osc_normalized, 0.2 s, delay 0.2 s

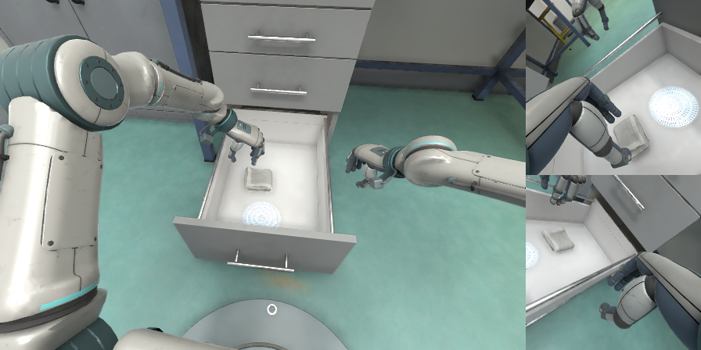R 561 -151 276, 8 5 -100, 87 49 9, 33, tips 15 24 121, 21 71 123, 4 72 123, -12 72 120, -28 73 108. L 588 141 245, -1 1 -100, -18 98 2, 44, tips 9 3 122, 21 -57 122, 4 -55 123, -13 -51 120, -28 -54 107. Camera 124 14 785, 61 12 -79, 19 -98 0

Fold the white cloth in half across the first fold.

[0.000, 0.000, 0.000, 0.000, 0.000, 0.000, 0.29, 0.000, 0.000, 0.000, 0.000, 0.000, 0.000, 0.000, 0.000, 0.000, 0.000, 0.000, 0.000, 0.000, 0.000, 0.000, -0.011, 0.020, 0.051, -0.002, 0.008, 0.013, 0.05, 0.000, 0.000, 0.000, 0.000, 0.000, 0.000, 0.000, 0.000, 0.000, 0.000, 0.000, 0.000, 0.000, 0.000, 0.000]
